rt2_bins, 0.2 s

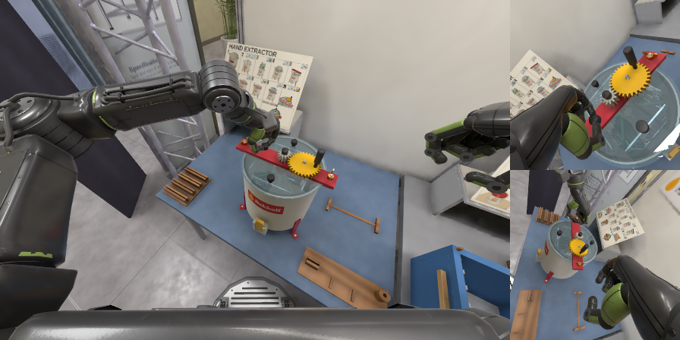R 264 -305 1192, 0 0 -100, 87 49 0, 14, tips 17 26 106, 17 68 108, 6 43 74, -10 40 66, -22 39 59. L 454 -29 1066, 0 1 -100, -68 73 1, 7, tips 18 -31 106, 18 -61 108, 6 -45 62, -10 -43 56, -22 -42 51. Base. Camera 99 -2 1397, 64 0 -77, 0 -100 0

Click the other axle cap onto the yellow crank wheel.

0 128 128 128 128 128 128 216 128 128 128 128 128 128 128 128 128 128 128 128 128 128 128 123 93 140 129 128 132 255 128 128 128 128 128 128 128 128 128 128 128 128 128 128 128 128 128 128
